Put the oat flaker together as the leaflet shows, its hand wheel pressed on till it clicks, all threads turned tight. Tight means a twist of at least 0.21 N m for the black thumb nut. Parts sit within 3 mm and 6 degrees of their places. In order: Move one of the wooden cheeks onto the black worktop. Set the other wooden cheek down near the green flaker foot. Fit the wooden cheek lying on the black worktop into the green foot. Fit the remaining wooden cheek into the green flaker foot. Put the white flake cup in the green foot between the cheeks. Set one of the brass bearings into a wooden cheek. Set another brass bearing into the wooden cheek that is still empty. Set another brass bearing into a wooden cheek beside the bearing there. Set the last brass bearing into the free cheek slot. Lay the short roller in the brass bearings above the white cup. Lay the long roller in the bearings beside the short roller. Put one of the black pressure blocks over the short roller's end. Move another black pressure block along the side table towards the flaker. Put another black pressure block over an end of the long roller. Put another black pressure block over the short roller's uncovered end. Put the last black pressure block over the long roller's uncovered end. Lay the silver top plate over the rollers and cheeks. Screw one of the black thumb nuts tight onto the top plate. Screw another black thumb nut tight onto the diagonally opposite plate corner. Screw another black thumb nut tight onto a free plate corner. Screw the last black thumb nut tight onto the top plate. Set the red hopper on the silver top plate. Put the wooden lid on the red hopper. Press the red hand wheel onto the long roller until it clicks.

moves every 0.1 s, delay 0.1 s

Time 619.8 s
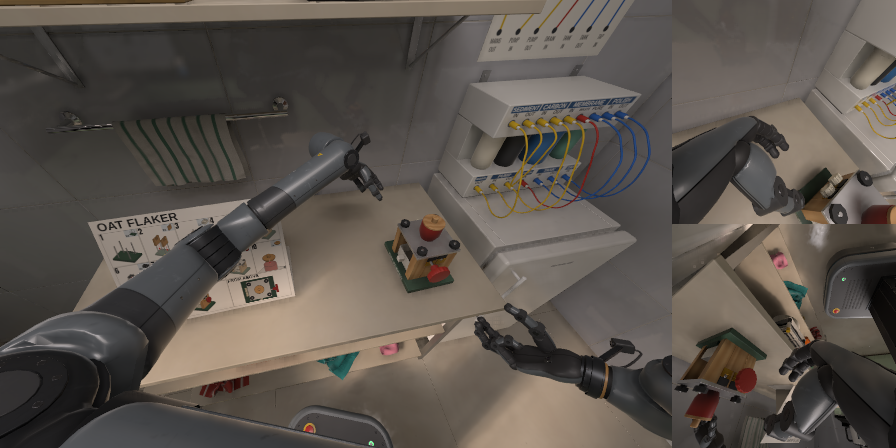C547 R589627298438479576464593495059t517509623i527585625m506585625r487540567e618570183 L535613388566566465489462408060t517491624i527415625m506415624r487460567e445587309

done
